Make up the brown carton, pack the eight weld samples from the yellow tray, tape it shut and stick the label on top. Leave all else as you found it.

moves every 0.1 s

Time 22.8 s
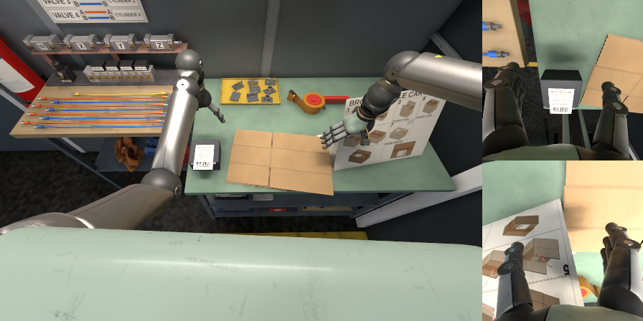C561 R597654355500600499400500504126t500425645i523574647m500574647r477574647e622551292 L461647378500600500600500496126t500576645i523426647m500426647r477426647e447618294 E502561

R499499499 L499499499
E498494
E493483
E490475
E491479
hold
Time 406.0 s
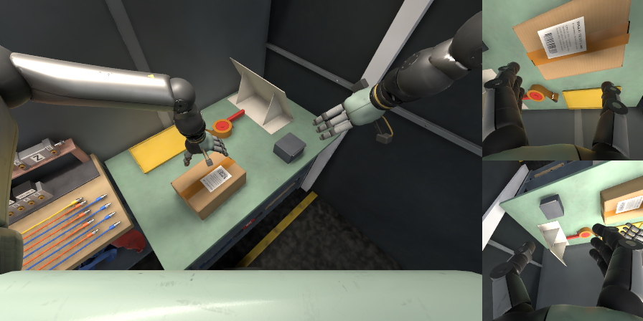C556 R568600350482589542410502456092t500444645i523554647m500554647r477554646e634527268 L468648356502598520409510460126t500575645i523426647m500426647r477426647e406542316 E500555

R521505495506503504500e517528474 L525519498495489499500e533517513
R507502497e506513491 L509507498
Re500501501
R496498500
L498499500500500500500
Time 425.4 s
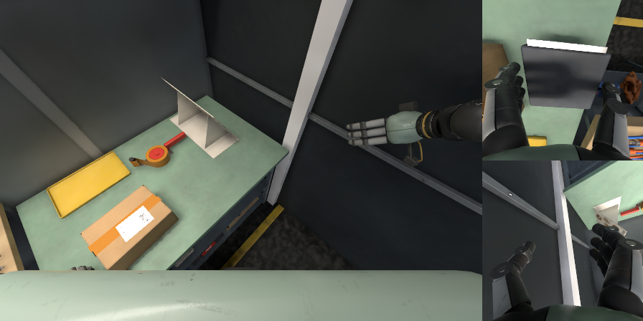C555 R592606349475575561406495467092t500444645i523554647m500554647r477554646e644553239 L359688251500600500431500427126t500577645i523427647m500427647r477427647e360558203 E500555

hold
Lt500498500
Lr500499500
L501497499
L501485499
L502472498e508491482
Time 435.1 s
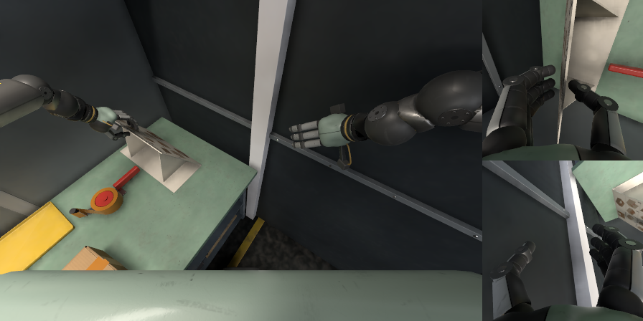C555 R550606346475576560406495467092t500444645i523554647m500554647r477554646e634533272 L385642387529587541450550430021t500519643i523480646m500480646r477480646e368556285 E500555

Lr500499501
hold
hold
L501497498
Li500499500
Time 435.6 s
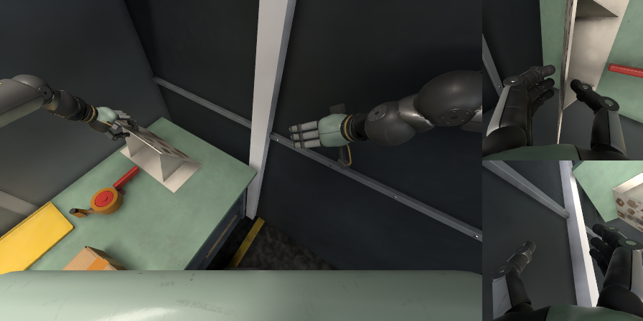C555 R550606346475576560406495467092t500444645i523554647m500554647r477554646e634533272 L385642387529587541450550429026t500522644i523480646m500479646r477479647e368556285 E500555

hold
hold
Lt500497500i500503500m500503500r500504500
Lt500496500i500504500m500505500r500505500
Li500504500r500505500
Lt500496500i500505500m500505500r500505500
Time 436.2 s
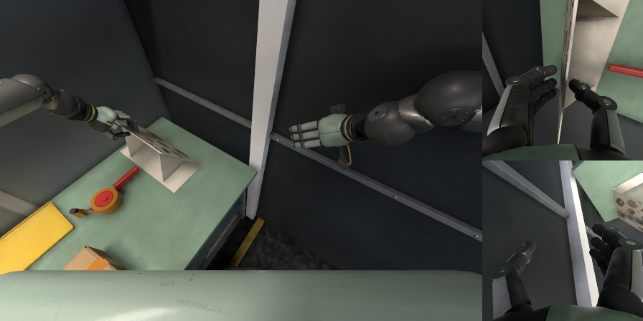C555 R550606346475576560406495467092t500444645i523554647m500554647r477554646e634533272 L385642387529587541450550429018t500519644i523483646m500483646r477483647e368556285 E500555

Lt500496500i500505500m500505500r500505500
Lt500496500m500505500r500505500
Lt500496500i500505500m500505500r500505500
Lt500496500i500505500m500505500r500505500
Lt500496500i500505500m500505500r500505500
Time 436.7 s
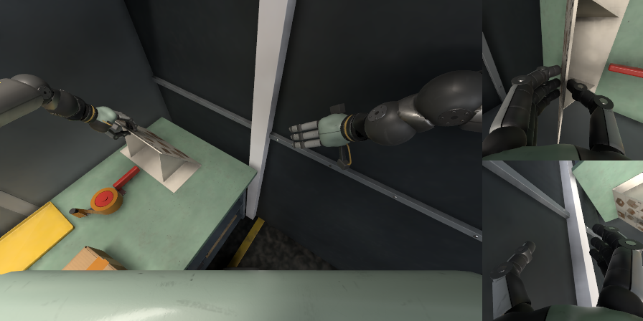C555 R550606346475576560406495467092t500444645i523554647m500554647r477554646e634533272 L385642387529587541450550429006t500514645i523490647m500490647r477491647e368556285 E500555

Lt500496501i500505500m500505500r500506500
Lt500501500i500505500m500505500
Lt500499500i500501500m500501500r500501500
L502497501t500488494i500505497m500506497r500506496
L505495506t500475486i500511494m500511494r500512493
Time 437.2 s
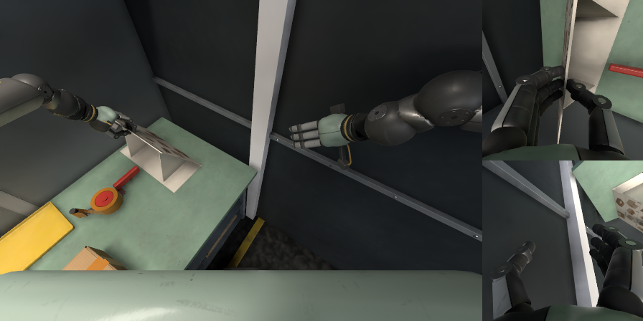C555 R550606346475576560406495467092t500444645i523554647m500554647r477554646e634533272 L386642388529587541450550429000t500511644i523495646m500495646r477495646e368556285 E500555

L510490513t500468479i500515492m500516491r500517491
L515486518t500470480
L517484521t500471481i500515492m500516491
L517481521e519491523
L513476516r500517491e515488518
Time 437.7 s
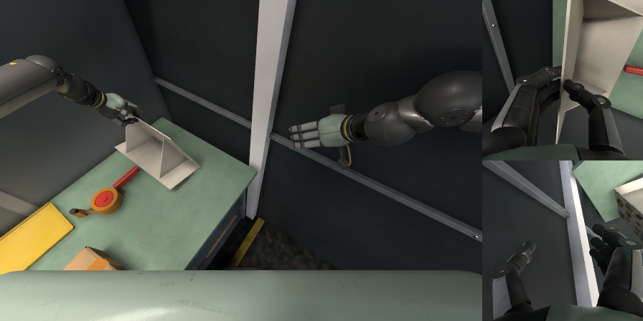C556 R550607346475576560406495467092t500444645i523554647m500554647r477554646e634533272 L393635398529587540450550429000t500509643i523495645m500495646r477495646e375554294 E500555

L508469508t500472482e509486509
L503474501
L501485499501500500500
hold
hold
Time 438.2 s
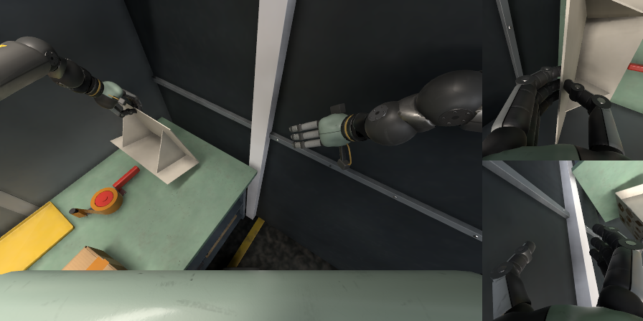C555 R550606346475576560406495467092t500444645i523554647m500554647r477554646e634533272 L394626400529586541450550430000t500509643i523495645m500495646r477495646e376549295 E500555

hold
hold
L513493482
L525490465500501500500
L529491457500504500500
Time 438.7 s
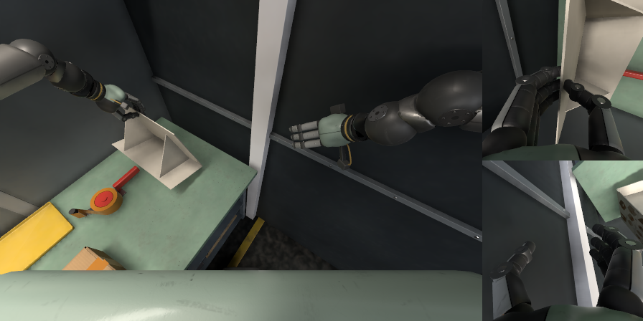C556 R550606346475576560406495467092t500444645i523554647m500554647r477554646e634533271 L401625390529587540449550430000t500509643i523495645m500495646r477495646e371549289 E500555

L531495457500507500500
L531499460500511500500
L532500460500514499500e491499485
Re499499502 L532500460499516499500e492498486
L532499460500516499500t500473483i500517491m500517491r500518491e493498487
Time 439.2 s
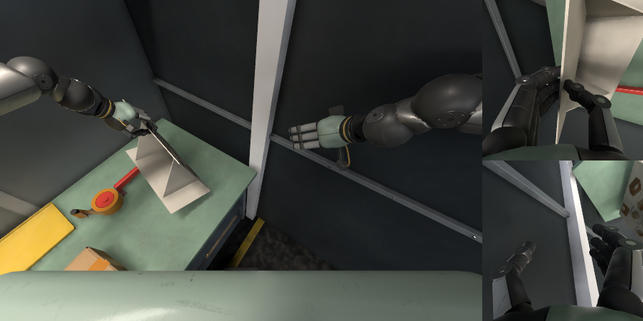C555 R550607346475576560406495467092t500444645i523554647m500554647r477554646e634532272 L418625369538587533434550444000t500509643i523495645m500495646r477495646e363549277 E500555

L531499458500517500500
L530495460500517500500
L529498463499517500500
L527499466499518499500
L522499473500518499500
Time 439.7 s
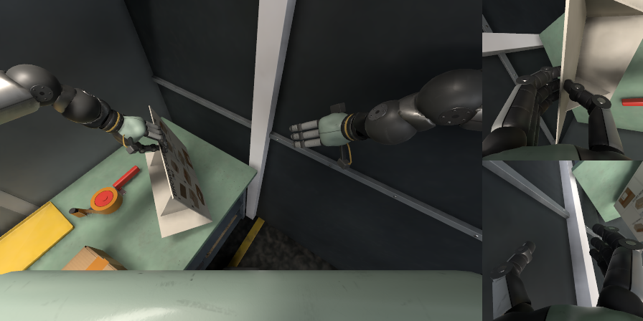C555 R550606346475576560406495467092t500444645i523554647m500554647r477554646e634532272 L434624349546587519420550468000t500509643i523495645m500495646r477495646e361549273 E500555

L516499479500518500500
L511498487500518500500
L506498493500518500500
L502498497499517500500
L501498499499517500500
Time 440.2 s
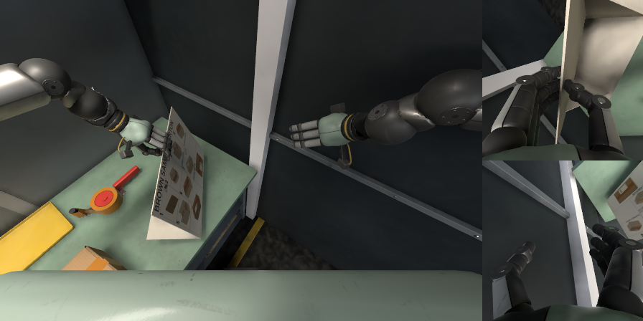C555 R550606346475576560406495467092t500444645i523554647m500554647r477554646e634532272 L438624344550587502413550496000t500509643i523495645m500495646r477495646e363548278 E500555

L500498500500518500500e511492519
L500499500500518500500
L500499500500517500500
L500500500500517500500
L500501500500518500500t500473484m500518490r500518490
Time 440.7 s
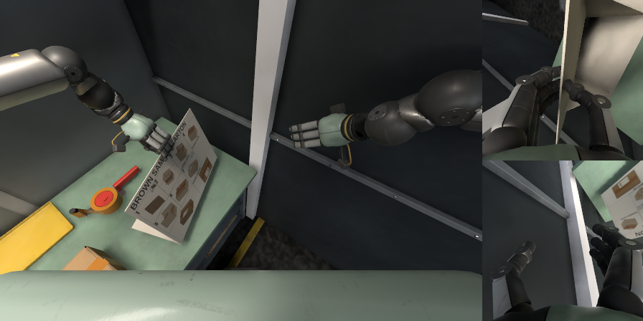C555 R550606346475576560406495467092t500444645i523554647m500554647r477554646e634533272 L438625344548586486417550525000t500509643i523495645m500495646r477495646e369545287 E500555

L501504500500516500500
L501512500500510501500
L500519499
L499519498
L497513499
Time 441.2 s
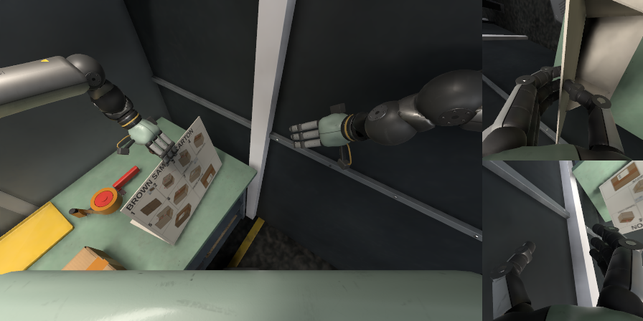C556 R550606346475576560406495467092t500444645i523554647m500554647r477554646e634533272 L437633344545587480421550535000t500509643i523495645m500495646r477495646e374546293 E500555

L486510504
L475509510
L470510512e505498507
L470511512
L475511510
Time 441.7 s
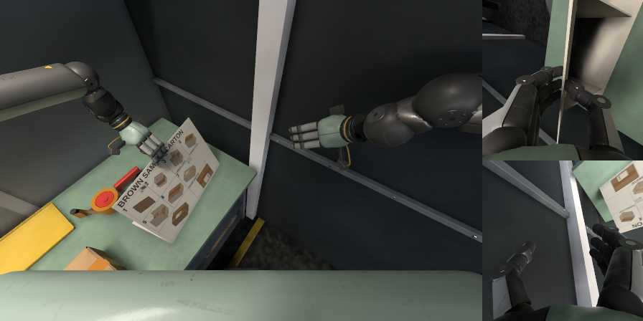C555 R550607346475576560406495467092t500444645i523554647m500554647r477554646e634533272 L424640351546587480421550535000t500509643i523495645m500495646r477495646e376548295 E500555

L481509506
L490504503
hold
hold
L500499498t500479489i500513494m500513494r500513494
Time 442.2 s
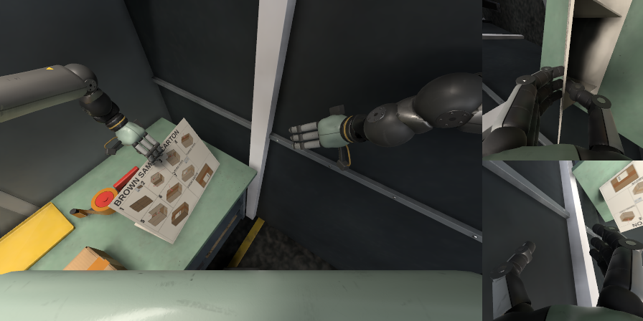C555 R550607346475576560406495467092t500444645i523554647m500554647r477554646e634533272 L420642352546587480421550535000t500510644i523495645m500495645r477496646e377549297 E500555

Lt500492497i500504498m500505498r500505498
L500499499500500500500t500501500i500499500m500499500r500499500
hold
Li500499500m500499500r500499500
Lt500500499
L501499498t500502499i500497500m500497500r500497500
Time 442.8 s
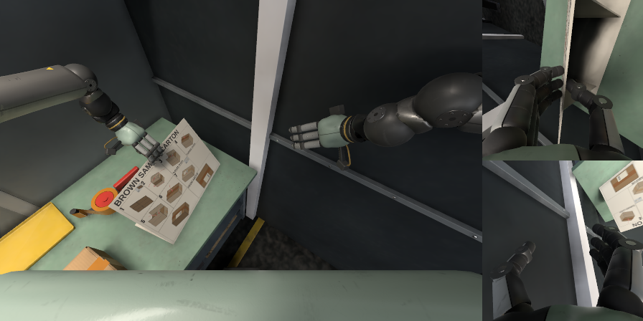C555 R550607346475576560406495467092t500444645i523554647m500554647r477554646e634533272 L420642352546587480421550535002t500513644i523493646m500493646r477494646e377549297 E500555

Lt500507500i500492500m500491500r500491500
Lt500513500i500488500m500487500r500487500
Lt500517500i500486501m500485501r500485501
Lt500515500i500486501m500486501r500486501
Lt500508500r500490500
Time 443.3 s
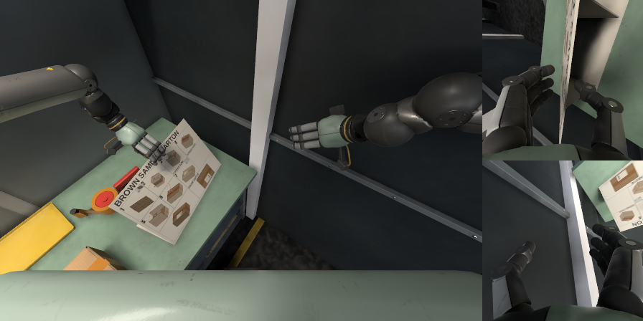C555 R550607346475576560406495467092t500444645i523554647m500554647r477554646e634533272 L420642352546587480421550535036t500530644i523477646m500476647r477476647e377549297 E500555

Lt500502500i500494500
Lt500499501i500497500
hold
Lm500499500
Lt500499500
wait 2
L493487502
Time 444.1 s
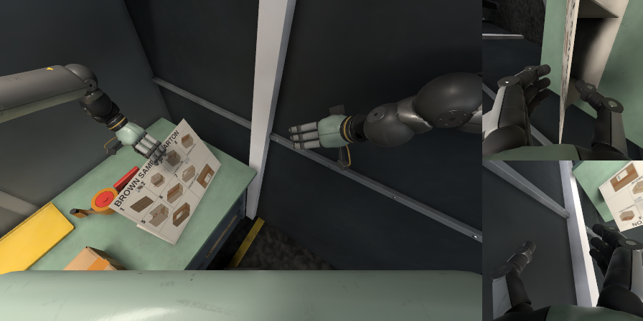C555 R550607346475576560406495467092t500444645i523554647m500554647r477554646e634533272 L420642352546587480421550535040t500530645i523473646m500472647r477472646e377549297 E500555

L485474506
L480465507
L480462507e509473505
L482458507e512470506
L485458506e514470506
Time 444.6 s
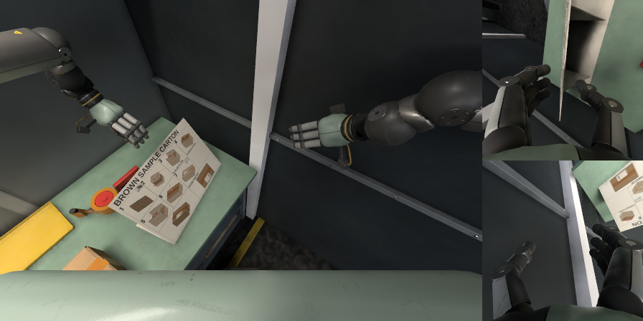C555 R550606346475576560406495467092t500444645i523554647m500554647r477554646e634533272 L410621357546587481421550535040t500530645i523473646m500472647r477472646e380537297 E500555

L492472502
hold
hold
hold
L500500499
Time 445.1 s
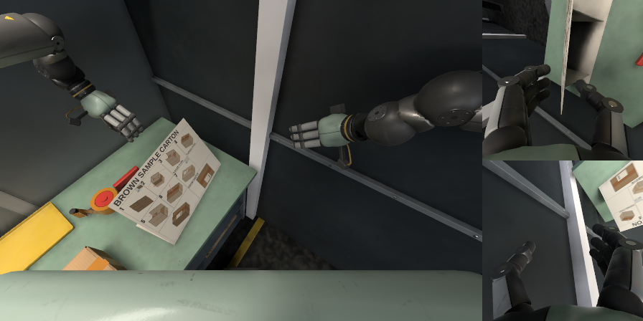C555 R550606346475576560406495467092t500444645i523554647m500554647r477554646e634533272 L408617357546587480421550535040t500530645i523473646m500472647r477472646e382532298 E500555

hold
hold
hold
L500499498
hold
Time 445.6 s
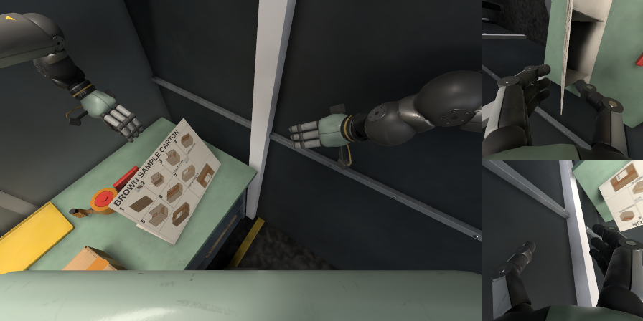C555 R550606346475576560406495467092t500444645i523554647m500554647r477554646e634533272 L408617357546587480421550535040t500530645i523473646m500472647r477472646e382532298 E500555

hold
hold
hold
hold
hold
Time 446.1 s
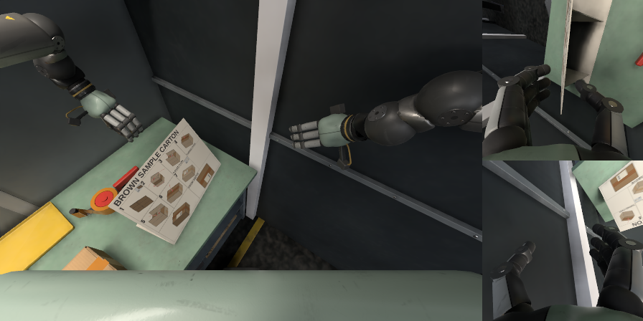C555 R550606346475576560406495467092t500444645i523554647m500554647r477554646e634533272 L408617357546587480421550535040t500530645i523473646m500472647r477472646e382532298 E500555

done
